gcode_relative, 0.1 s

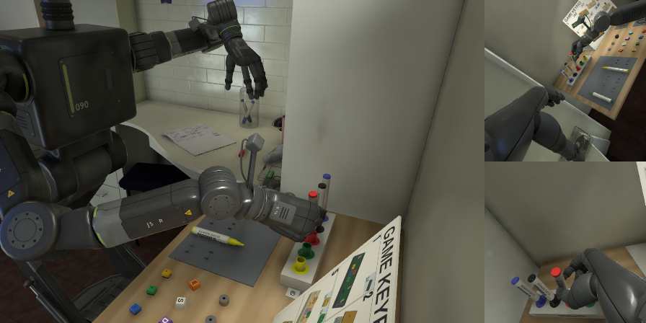R 641 23 115, 11 84 -53, 99 -14 -3, 6, tips 14 30 124, 17 57 126, 7 45 63, -10 43 56, -22 42 51. L 336 274 266, 0 -1 -100, -91 42 -1, 96, tips 15 12 123, 21 -106 124, 4 -106 125, -13 -107 122, -28 -104 102. Base. Camera 778 -550 513, -42 79 -45, 88 47 1

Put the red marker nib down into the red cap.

T1 G91 G1 X-0.3 Y-0.6 Z-0.6 A0.0 B0.0 C0.0 S0.0
